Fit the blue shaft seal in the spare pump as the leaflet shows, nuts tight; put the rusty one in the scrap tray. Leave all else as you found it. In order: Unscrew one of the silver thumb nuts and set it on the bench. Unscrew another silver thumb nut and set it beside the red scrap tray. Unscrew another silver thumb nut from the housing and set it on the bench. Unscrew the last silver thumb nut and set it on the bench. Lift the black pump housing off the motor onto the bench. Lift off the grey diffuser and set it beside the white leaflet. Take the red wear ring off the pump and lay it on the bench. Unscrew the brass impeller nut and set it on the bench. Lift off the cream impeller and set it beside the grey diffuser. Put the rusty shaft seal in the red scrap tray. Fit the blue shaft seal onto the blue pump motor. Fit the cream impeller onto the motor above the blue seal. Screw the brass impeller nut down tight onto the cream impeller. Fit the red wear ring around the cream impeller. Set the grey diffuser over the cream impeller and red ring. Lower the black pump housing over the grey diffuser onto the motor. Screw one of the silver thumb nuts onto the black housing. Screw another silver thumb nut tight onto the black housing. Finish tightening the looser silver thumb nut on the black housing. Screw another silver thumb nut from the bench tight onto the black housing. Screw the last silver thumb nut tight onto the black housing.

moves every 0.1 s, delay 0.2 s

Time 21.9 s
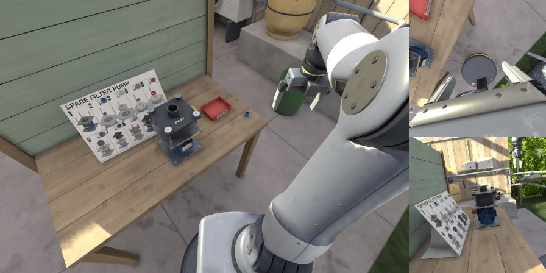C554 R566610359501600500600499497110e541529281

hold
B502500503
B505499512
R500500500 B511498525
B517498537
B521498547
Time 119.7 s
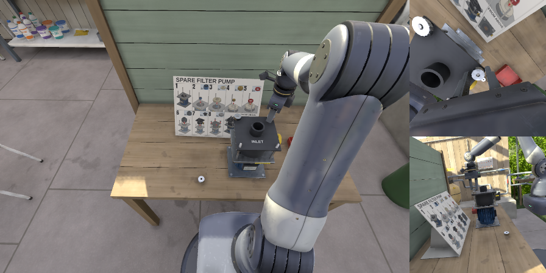C554 R560641376499600500559500580036e545538305

R500500499499555500500
R500499499500556500500
R500499499500555499500
R501499499499555500500
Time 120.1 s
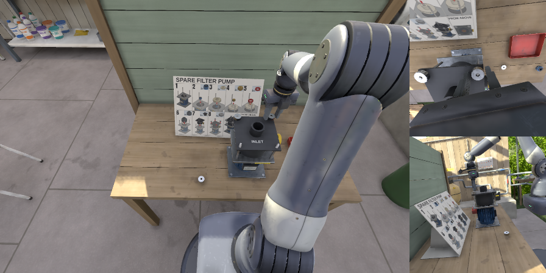C554 R560641376499600500600501510036e545538305

R500500500499554500500
R500500500499555500500
R500499499499555500500
R501499499500555500500
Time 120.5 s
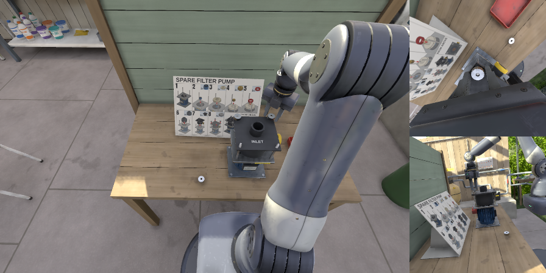C554 R560641376499600500573500432036e545538305

R501499499500555499500
R500500499499555500500
R500500500499553500500
R500499500500537500500
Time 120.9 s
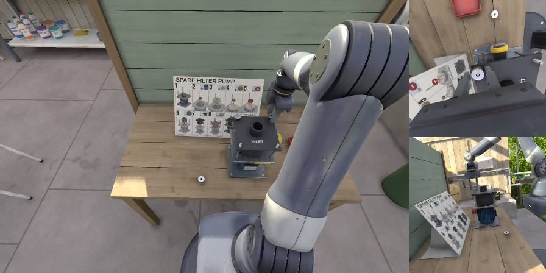C554 R560641376499600500499500400036e545538305

R500499499500519500464
R500499499500499500500
R500500499500481500500
R500499499501462500500
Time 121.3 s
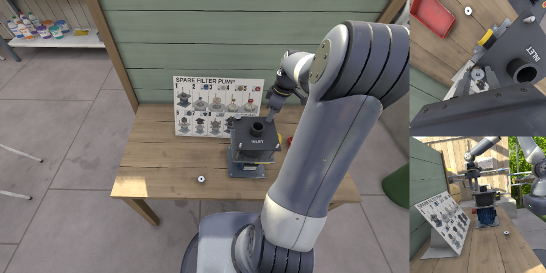C554 R560641376499600500445500416032e545538305

R501499499501448500500
R501499499501442500500
R501499500501442500500
R501499500501442501500
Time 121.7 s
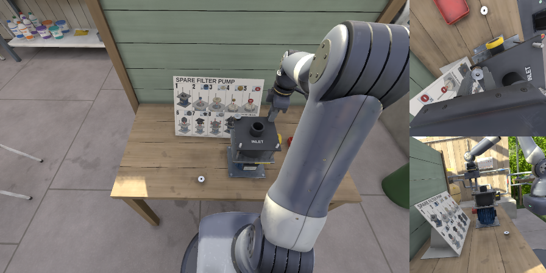C554 R560641376499600500494500400025e545538305

R500499500502442501500
R500499500502442501500
R500498500501442501500
R500498500501441501500
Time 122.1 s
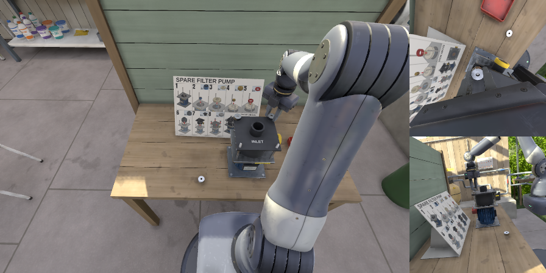C554 R560641376500600499574500433025e545538305

R500498500502441501500
R500498500501441502500
R500498500501441502500
R500498500501442501500
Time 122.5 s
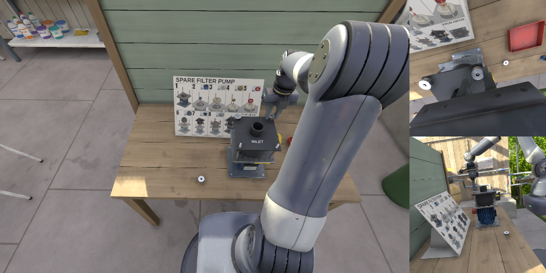C554 R560641376500600500599500515025e545538305

R500498500501442501500
R500497500501442501500
R500497500501441501500
R500497500501441501500
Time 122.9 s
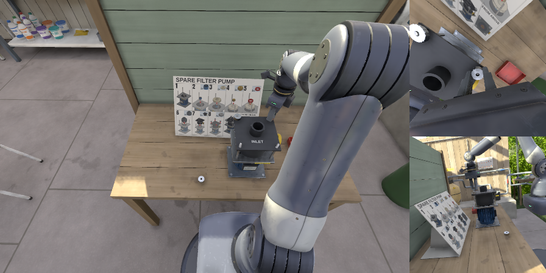C554 R560641376500600500550500586025e545538305

R500497500501441501500
R500497500501441501500
R500497499501444501500
R500498499501456501500
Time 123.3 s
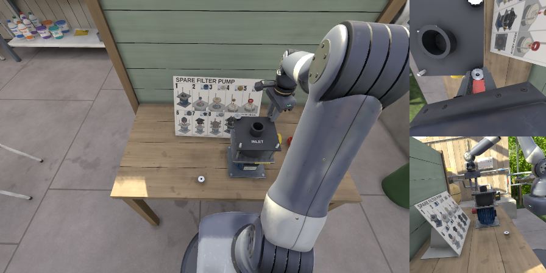C554 R560640376500600499463500593025e545538305

R500500499501472500500
R500500499500485500500
hold
hold
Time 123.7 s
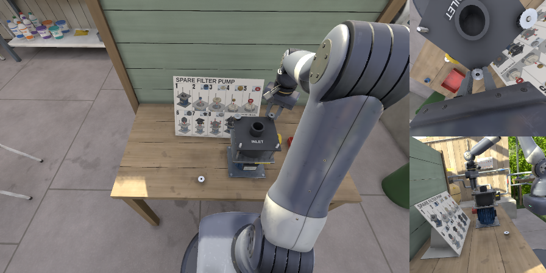C554 R560640376499600500414499551025e545538304

R500494499
R500486499
R500476499
R501472498500502500500
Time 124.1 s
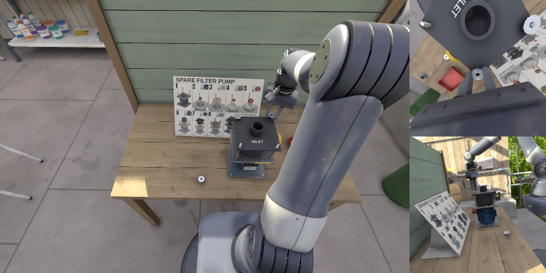C554 R560639376499600500412500547025e545538304

R507476496500506500500
R514489492500511500500
R524506487500519500500
R531522482500526500500
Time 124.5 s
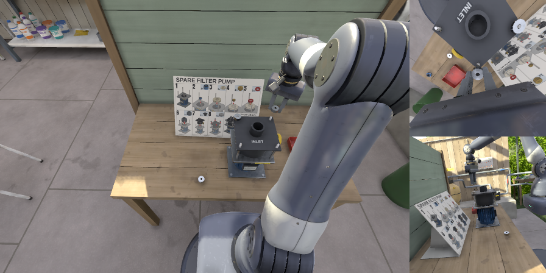C554 R561629375500600500414500551025e544536300

R534532480500533500500
R534537480499538500500
R532537482499540499500
R529536483499540499500
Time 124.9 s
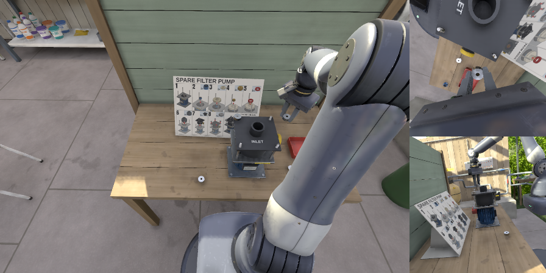C554 R573636369499600501439499579025e549536299

R527536484500540499500
R526536485500539499500
R526536485500540500500
R526537486500540500500
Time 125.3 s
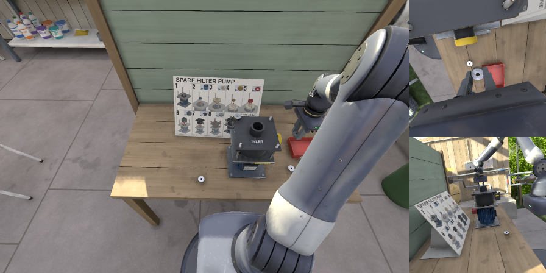C554 R587653362499600500496500600025e557540304

R525540486499540499500
R524542486499540499500
R524544486500540500500
R524546486500538500500
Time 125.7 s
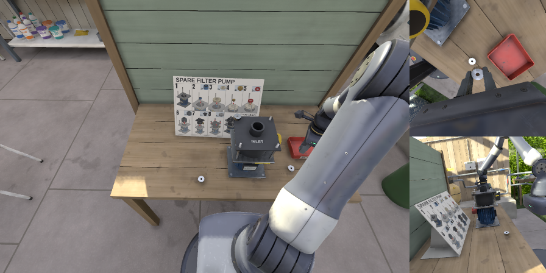C554 R598670356499600500554500584025e568548309

R519545489500531499500
R513542492500524499500
R506530496500513500500
R502519498500505500500
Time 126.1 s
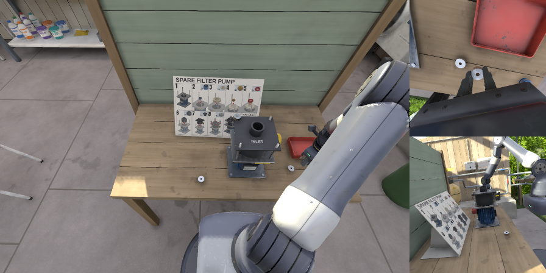C554 R608691350499600500590500543025e580560315

R499509500
R499505500
R499502500
hold
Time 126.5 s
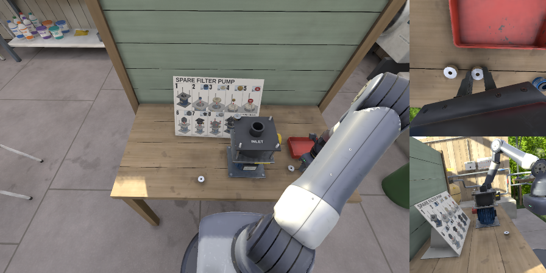C554 R610701349500600500595500531025e584567319

hold
R500501500
R500500500500499500519
hold
R499500499500500500500
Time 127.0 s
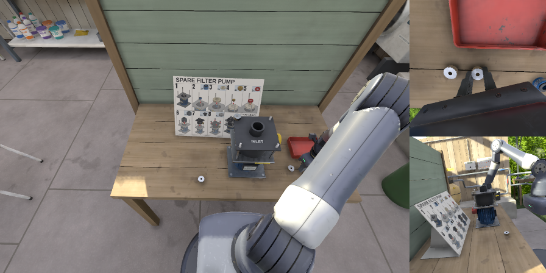C554 R610701349500600500595500531025e585567319

R499499499
R500497500
R500488500
R499477500500502500500
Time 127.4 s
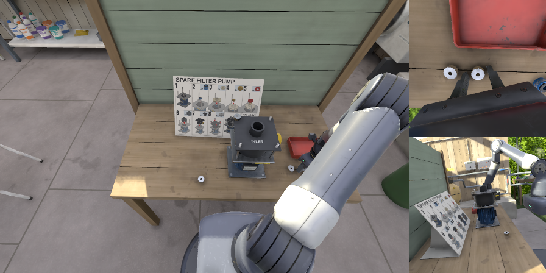C554 R610701349500600500595500532044e585567319

R496463500500509500500
R493452501500516500500
R488446503500521500500
R482445506499525500500
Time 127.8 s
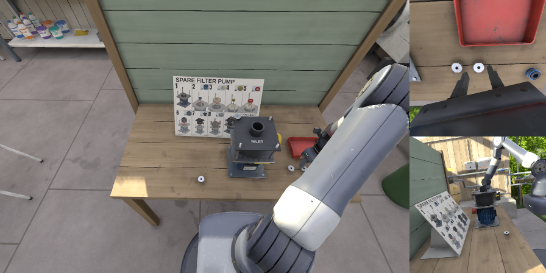C554 R609689350500600501597500522044e581560315

R476447508499527500500
R472450509500529501500
R468452510500531501500
R465455511499531500500
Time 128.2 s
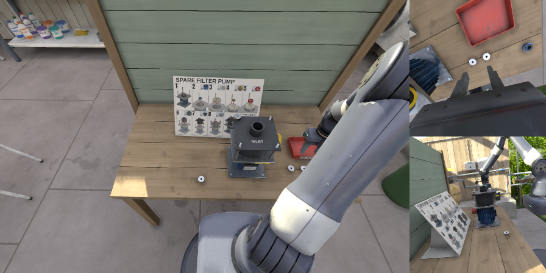C554 R600665353500600500599500484044e568546306

R462459512499532500500
R460461514500533500500
R457463515500534501500
R455465515500534501500
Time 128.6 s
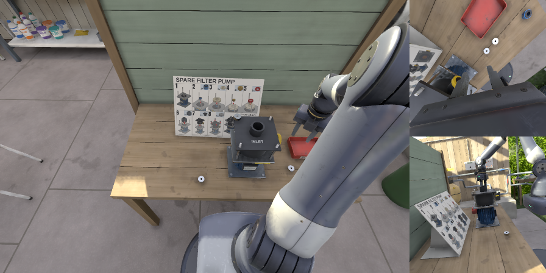C554 R584645358500600500580500439044e555537298

R454468515500533500500
R453471516500532500500
R450475517500532501500
R449478517500531501500
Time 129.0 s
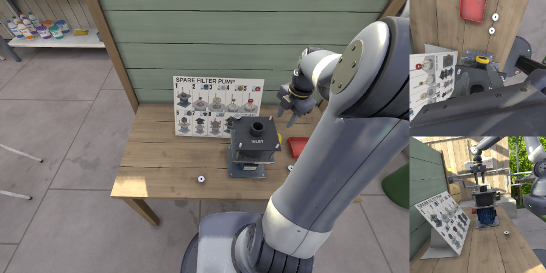C554 R564630364501600500540500409044e545532292

R448484517499528501500
R448492518499525500500
R454505516500522500500
R463517512501518501500
